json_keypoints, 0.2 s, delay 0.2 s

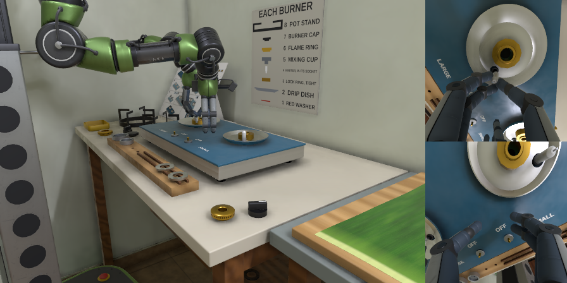R 361 -302 921, 0 1 -100, -64 -77 0, 48, tips 0 -33 145, 12 32 147, -12 32 146. L 434 -162 932, 0 0 -100, 86 -51 0, 0, tips 0 8 145, 12 -13 147, -12 -3 145. Base. Camera -264 -991 1131, 65 71 -27, 73 -69 -3
{"right": {"points": [361.3, -302.3, 1041.0, 382.5, -275.5, 921.1, 339.0, -327.7, 921.0], "thumb": [0.0, -32.9, 145.3], "index": [11.5, 31.8, 146.6], "middle": [-11.5, 32.3, 146.3]}, "left": {"points": [433.5, -161.8, 1052.1, 442.5, -167.3, 932.2, 425.3, -157.1, 932.1], "thumb": [0.0, 7.8, 144.9], "index": [11.5, -13.5, 147.0], "middle": [-11.5, -3.4, 144.6]}, "base": [0.0, 0.0, 0.000]}

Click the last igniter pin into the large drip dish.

{"right": {"points": [361.6, -302.3, 1041.0, 382.8, -275.4, 921.0, 339.2, -327.8, 920.9], "thumb": [0.0, -33.0, 145.2], "index": [11.5, 31.8, 146.5], "middle": [-11.5, 32.5, 146.2]}, "left": {"points": [432.5, -160.2, 1052.0, 441.6, -165.6, 932.0, 424.3, -155.5, 932.0], "thumb": [0.0, 2.0, 142.6], "index": [11.5, -3.6, 143.1], "middle": [-11.5, -3.2, 144.6]}, "base": [0.0, 0.1, 0.000]}
